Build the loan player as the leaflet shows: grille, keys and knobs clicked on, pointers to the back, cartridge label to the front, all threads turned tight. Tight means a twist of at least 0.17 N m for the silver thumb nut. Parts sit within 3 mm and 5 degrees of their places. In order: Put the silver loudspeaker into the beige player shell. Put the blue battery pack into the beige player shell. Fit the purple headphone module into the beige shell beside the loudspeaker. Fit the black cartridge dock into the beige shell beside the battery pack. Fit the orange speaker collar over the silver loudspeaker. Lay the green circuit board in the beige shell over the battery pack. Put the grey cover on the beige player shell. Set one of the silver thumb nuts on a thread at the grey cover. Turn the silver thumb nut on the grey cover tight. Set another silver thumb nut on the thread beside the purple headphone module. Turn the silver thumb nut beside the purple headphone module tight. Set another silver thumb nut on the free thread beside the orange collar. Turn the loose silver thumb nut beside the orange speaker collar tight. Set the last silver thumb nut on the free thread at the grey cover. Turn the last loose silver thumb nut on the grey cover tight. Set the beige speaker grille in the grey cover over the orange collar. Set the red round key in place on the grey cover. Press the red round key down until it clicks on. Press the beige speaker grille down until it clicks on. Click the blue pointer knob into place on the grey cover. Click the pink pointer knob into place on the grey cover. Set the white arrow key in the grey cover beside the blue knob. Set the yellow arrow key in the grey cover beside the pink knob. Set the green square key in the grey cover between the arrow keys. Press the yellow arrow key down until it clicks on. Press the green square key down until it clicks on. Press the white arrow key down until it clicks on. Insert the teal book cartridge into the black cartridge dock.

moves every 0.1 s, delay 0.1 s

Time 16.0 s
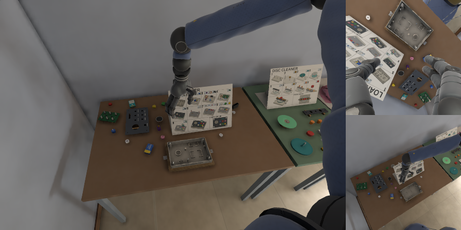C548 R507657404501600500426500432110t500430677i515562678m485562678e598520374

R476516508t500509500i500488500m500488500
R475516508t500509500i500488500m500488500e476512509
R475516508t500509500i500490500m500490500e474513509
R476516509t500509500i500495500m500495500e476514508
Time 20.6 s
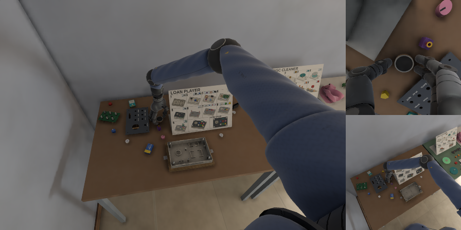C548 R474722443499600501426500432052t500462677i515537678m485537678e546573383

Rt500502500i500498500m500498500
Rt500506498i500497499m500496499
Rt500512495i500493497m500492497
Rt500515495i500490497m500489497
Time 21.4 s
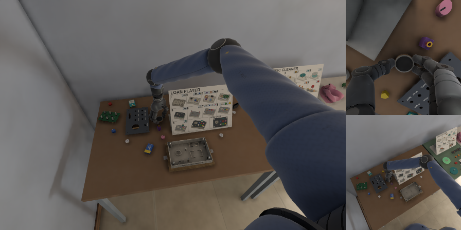C548 R474722443499600501426500432041t500468676i515531678m485532678e546573383

R500491499
R499488498
R499484498
R500486498
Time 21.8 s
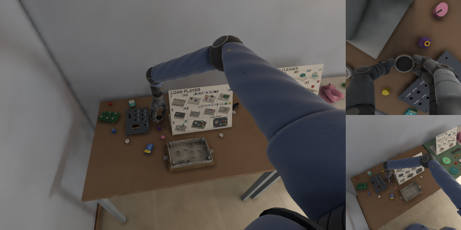C548 R474718443499600501426500432040t500468676i515531678m485532678e547571383

R500492499
hold
hold
hold
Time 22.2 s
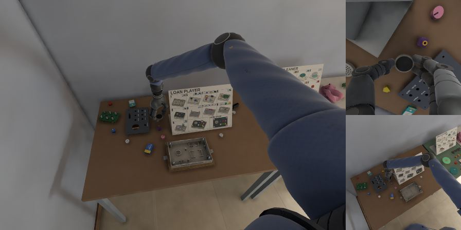C548 R474716443499600501426500432040t500468676i515531678m485532678e548569384

hold
R499492497500499500500e496496500
R499485495500497500500
R498476486500495500500
R498472473500494500500
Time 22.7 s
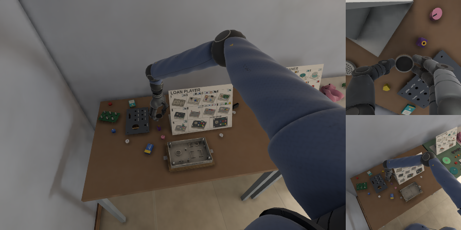C548 R474713442499600501428500431040t500468676i515531678m485532678e548566384

R499471459500492500500
R502476446499490500500e523477501
R508483440499489500500
R514488439499489500500
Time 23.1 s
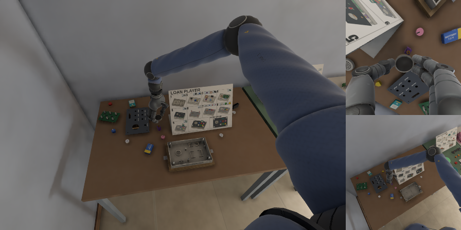C548 R474702427499600502436501423040t500468676i515531678m485532678e558555385

R520494439499489500500
R526498441498489500500
R532503444498489500500e541510495
R536506449498490500500
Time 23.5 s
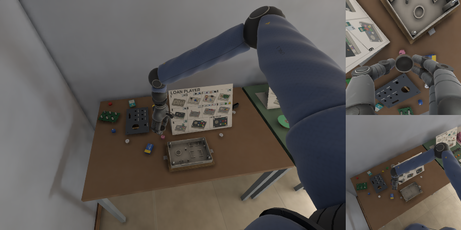C548 R483699402498600502449501414040t500468676i515531678m485532678e573550384

R541511454499490500500
R541515460499490500500e544522489
R535520470499491499500e539529489
R526522480499493499500e525523492
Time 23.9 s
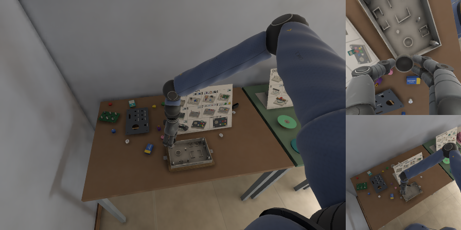C548 R499704383498600501463500407040t500468676i515531678m485532678e591556380

R513517490499495500500
R505512496
R501505499500499500500
hold
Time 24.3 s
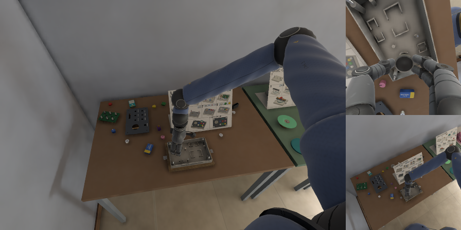C548 R506712378498600500470499405040t500468676i515531678m485532678e597563378

hold
hold
R499499498
R499501498
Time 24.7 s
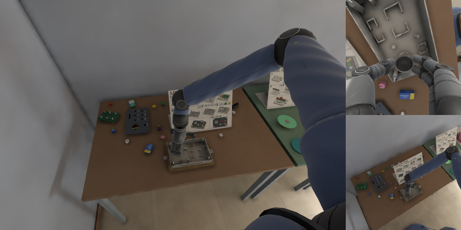C548 R506712378498600500471499404040t500468676i515531678m485532678e597564378

R499504498
R499507498
R499508498
R499507498
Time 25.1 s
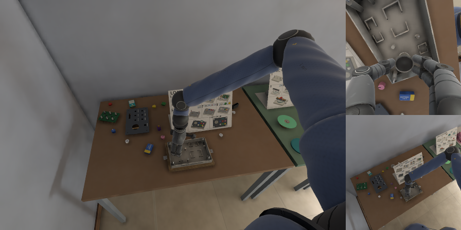C548 R506714378498600500470499404040t500468676i515531678m485532678e597565378

R500505498
R500504499
R500504499
R499504499
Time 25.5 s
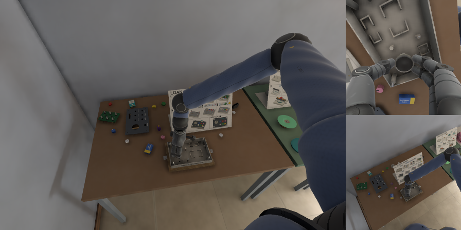C548 R506717377498600500470499404040t500468676i515531678m485532678e596568378

R499504499
R499503499
hold
hold
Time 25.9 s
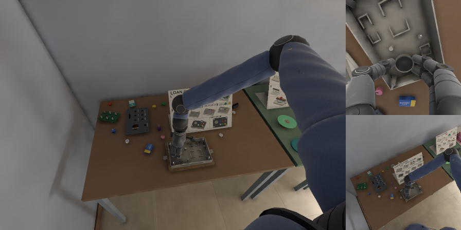C548 R506720378498600500470499404040t500468676i515531678m485532678e596569378

Rt500510497i500492498m500490497
R500500499t500503499i500497499m500497499
Rt500499500i500501500m500501500
R500499499t500498500i500502500m500502500
R499498499t500497500i500503500m500503500
R499496499t500497500i500504500m500503500
R499494498i500503500m500503500
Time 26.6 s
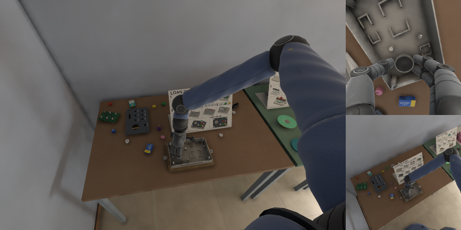C548 R506720378498600500470499404047t500465676i515534678m485535678e596569378

R500492498t500498500
R500489499
R499486500t500498500e500490501
R499481499i500501500
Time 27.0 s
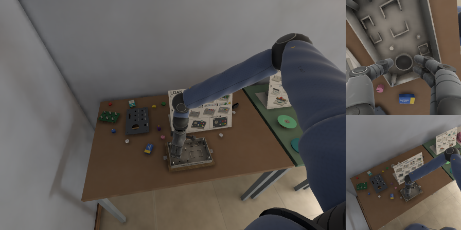C548 R506716378498600500470499405051t500463676i515536678m485537678e597567378

R499478498
R499484499
hold
hold
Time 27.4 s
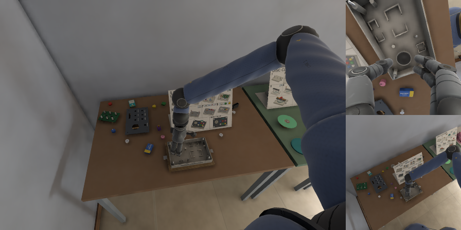C548 R506709378498600500470499404053t500462676i515537678m485537678e598562378

hold
R497495499500505500500
R493490499500510500500t500503500i500498500m500498500
R483487501500519499500t500499500i500501500m500500501
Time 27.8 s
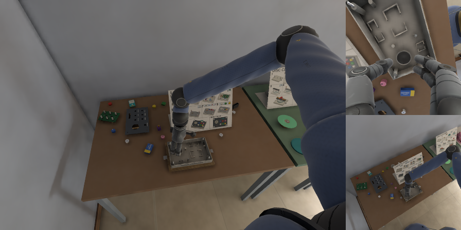C548 R506709378498600500468499405053t500462676i515537678m485537678e598562378

R471487503500527499500t500502500i500498500m500498500e478503506
R458490505500536499500t500499501i500500501m500501500e469508508
R450493508500542499500e464514508
R448497507500545499500i500501500m500501500e460519507
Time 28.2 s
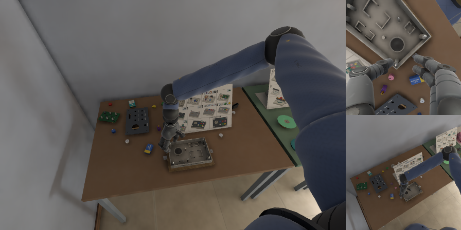C548 R492705380498600500429499429051t500462676i515536678m485536678e590563380

R448499507500546499500e457519506
R449504507501546499500
R452508506501543500500
R462513505501536500500
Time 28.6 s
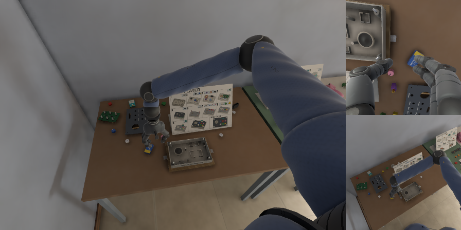C548 R471705383499600500401499488052t500462677i515537678m485537678e572571383

R473515503501529500500
R485514501501520500500e487517497
R494510500501512500500e494510498
R499505499e499505499
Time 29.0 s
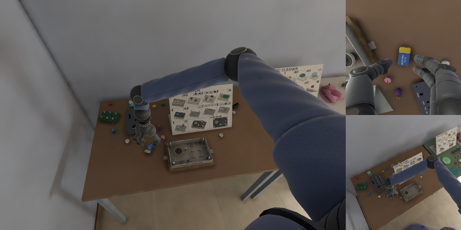C548 R461712385499600500403499526052t500462677i515537678m485537678e562581382

hold
hold
R499498499500500500500
R499499499
R499502499
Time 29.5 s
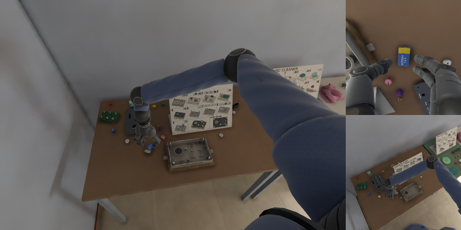C548 R461712385499600501404499529052t500462677i515537678m485537678e561582382

R499506499
R499507499501500500500
R499508498
R499511498
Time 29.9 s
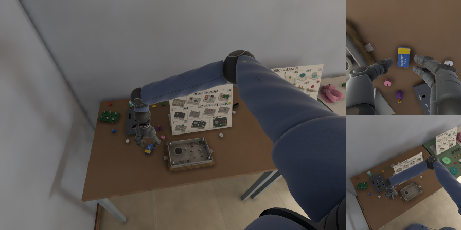C548 R461715385499600501404499529052t500462677i515537678m485537678e561584382

R499515498
R499514499
R499511499
R500507499
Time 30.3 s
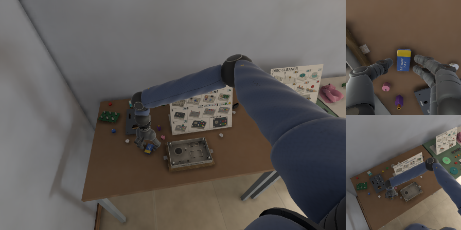C548 R460720385499600501404499529052t500462677i515537678m485537678e559587381

R500505498
R500502499
hold
R499499499
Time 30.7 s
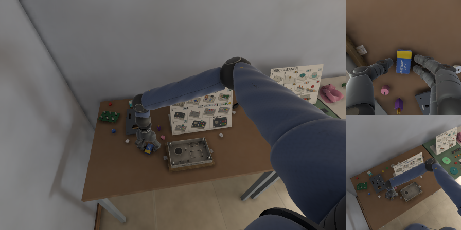C548 R461723385499600501404499529052t500462677i515537678m485537678e559589380

hold
Rt500505500i500496500m500496500
Rt500513500i500488500m500488500
Rt500513500m500488500
Rt500506500i500489500m500489500
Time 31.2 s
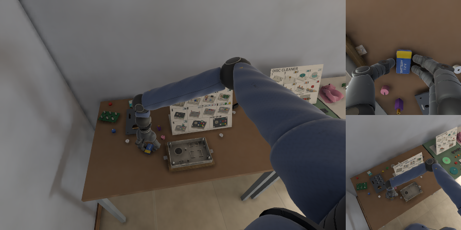C548 R460723385499600501404499529043t500467677i515533678m485533678e559589380

Rt500502499i500499500m500499500
Rt500509497i500495498m500495498
Rt500517494i500491496m500491496
Rt500520493i500487496m500487496
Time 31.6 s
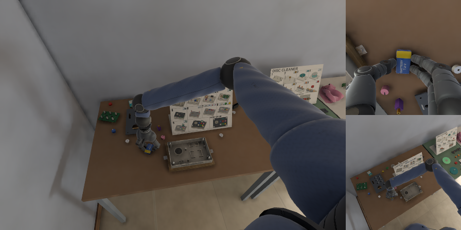C548 R460723385499600501404499529034t500472677i515528678m485528678e559589381

Ri500487496m500486496
R499496499i500486496
R499494499
R499492499e501495501
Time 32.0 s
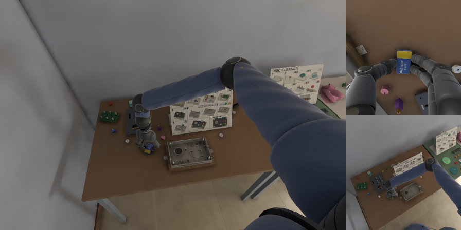C548 R460723385499600501404499529032t500473676i515528678m485528678e559589380

R500490499e499492502
R500486499
R499484499
R499488499
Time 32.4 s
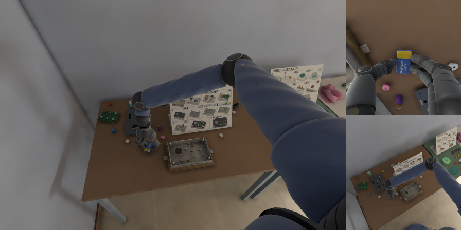C548 R461719385499600501404498529032t500473676i515528678m485528678e560586381

hold
hold
hold
R501494497500497500500
R504488494500492500500
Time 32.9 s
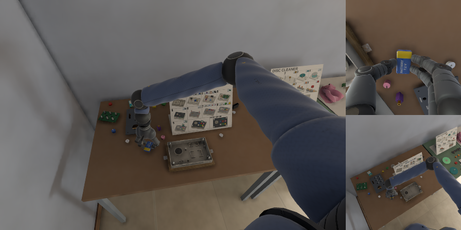C548 R460717385499600501404499529032t500473676i515528678m485528678e560585382

R512483488500483500500
R523481482500475500500
R536482476499467500500e530476502
R546485474499461499500
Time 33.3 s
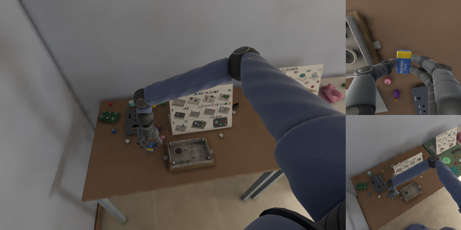C548 R466712380499600502400499506032t500473676i515528678m485528678e566579382

R553490476499459499500
R555493480498458500500
R557496486498458500500e548481492
R557497491498459500500e547481490
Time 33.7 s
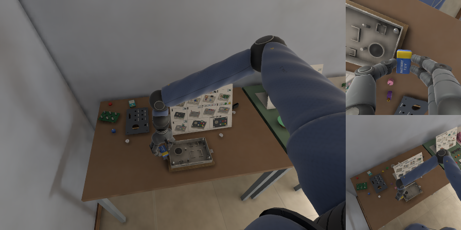C548 R487707371499600501414499450032t500473676i515528678m485528678e583570381

R556499496498460500500e546483488
R555500501499460500500e546485486
R554502507499461500500e544486485
R552504511499462500500e543488484
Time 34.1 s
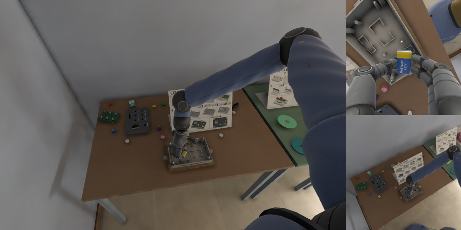C548 R511707370499600499457499410032t500473676i515528678m485528678e603562376

R544507512499467501500e540501482
R534508511499473500500e535511483
R521509508499481500500e523513488
R510508505500488500500e511513493
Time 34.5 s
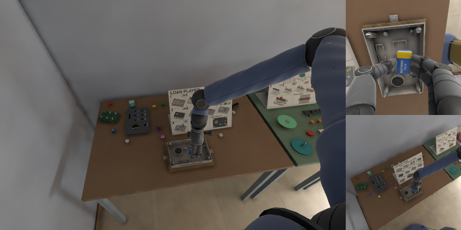C548 R530711375500600498505498400032t500473676i515528678m485528678e619562369

R503505501500494500500
hold
hold
R499503499497500501500
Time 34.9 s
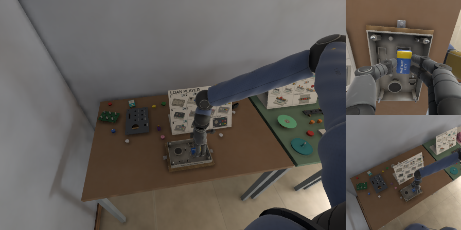C548 R533713376500600497516497401032t500473676i515528678m485528678e621564367

R499507501493500503500
R499509502492500504500
R499508501493500504500
R499506500
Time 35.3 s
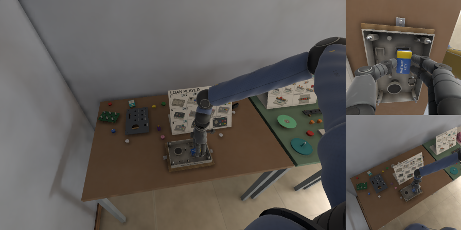C548 R533716377497599489516490402032t500473676i515528678m485528678e622567367

R499504499498500501500
R501502498
R503500499
R502499500501500498500
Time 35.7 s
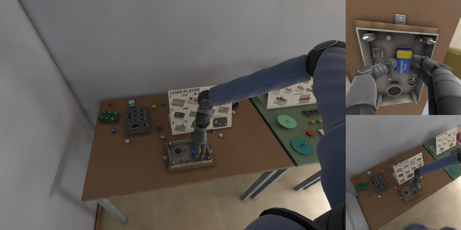C548 R533719376495599485517486402032t500473676i515528678m485528678e622569367

R499499500502500496500
R497500500501499495500
R497500500501500496500
R498499501500500497500
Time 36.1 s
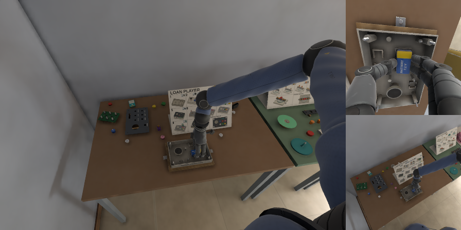C548 R533719377499599486517486402032t500473676i515528678m485528678e619569368

R498498501501500499500
R499498499504500500500
R500499497507500501500
R500500496508500501500
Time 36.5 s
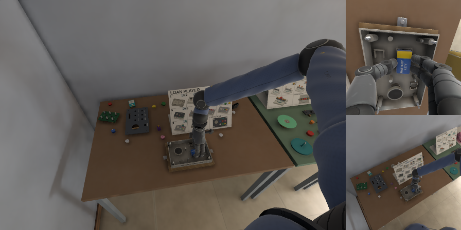C548 R533720377501599488516488402032t500473676i515528678m485528678e618569369

R499501496507500501500
R499502497505500501500
R499503497
hold
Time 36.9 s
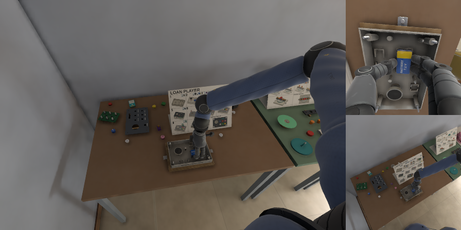C548 R532721377499600498516498401032t500473676i515528678m485528678e620570368

hold
Rt500517494m500485495
hold
Rt500513496i500489497m500489497
Rt500504499i500496499m500496499
R500500499t500499500i500501500m500501500
